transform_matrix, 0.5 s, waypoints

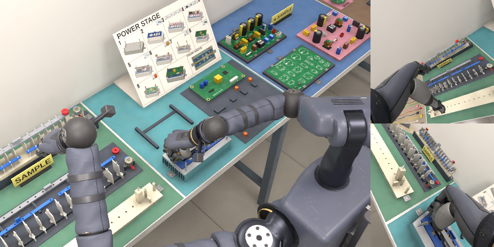R 521 92 78, 9 5 -99, 84 54 10, 0, tips 21 44 80, 18 45 123, 6 44 75, -10 40 67, -22 38 59. L 539 424 352, 0 0 -100, -99 -17 0, 96, tips 15 12 123, 21 -106 124, 4 -106 125, -13 -107 122, -28 -104 102. Base. Camera -208 688 1333, 49 -44 -75, -65 -76 1
right matrix: -0.538 0.839 0.086 0.521 0.843 0.535 0.053 0.092 -0.002 0.101 -0.995 0.078; gripper: 0.000; thumb: 0.021 0.044 0.080; index: 0.018 0.045 0.123; middle: 0.006 0.044 0.075; ring: -0.010 0.040 0.067; little: -0.022 0.038 0.059
left matrix: 0.168 -0.986 0.000 0.539 -0.986 -0.168 -0.001 0.424 0.001 0.000 -1.000 0.352; gripper: 0.096; thumb: 0.015 0.012 0.123; index: 0.021 -0.106 0.124; middle: 0.004 -0.106 0.125; ring: -0.013 -0.107 0.122; little: -0.028 -0.104 0.102
base: 0.000 0.000 0.000

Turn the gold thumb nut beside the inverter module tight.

right matrix: -0.537 0.839 0.088 0.537 0.844 0.534 0.057 0.049 0.001 0.105 -0.994 0.079; thumb: 0.021 0.045 0.080; index: 0.017 0.048 0.125
left matrix: 0.167 -0.986 0.000 0.540 -0.986 -0.167 0.001 0.420 -0.001 0.000 -1.000 0.353
